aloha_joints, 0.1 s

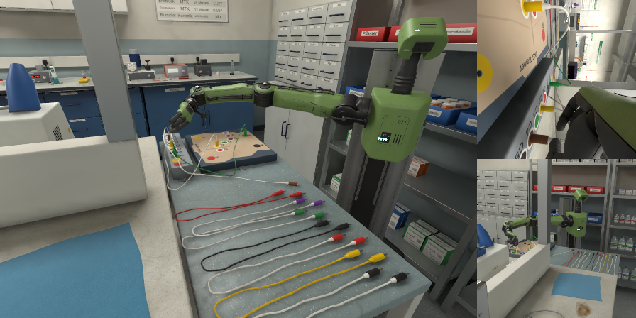R joints -20 98 31 61 36, 437 -775 82, 67 -50 -55, 66 73 15, 5, tips 18 33 106, 18 62 108, 6 44 70, -10 41 65. Torso joints 467. Base. Camera 1115 -136 411, -80 -39 -45, -44 90 1
[-0.350, 1.712, 0.549, 1.065, 0.622, 0.05, 0.018, 0.033, 0.106, 0.018, 0.062, 0.108, 0.006, 0.044, 0.070, -0.010, 0.041, 0.065, 0.467, 0.000, 0.000, 0.000]

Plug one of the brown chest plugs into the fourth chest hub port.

[-0.347, 1.745, 0.511, 1.233, 0.723, 0.07, 0.018, 0.032, 0.107, 0.018, 0.063, 0.108, 0.006, 0.044, 0.071, -0.010, 0.040, 0.066, 0.467, 0.000, 0.000, 0.001]
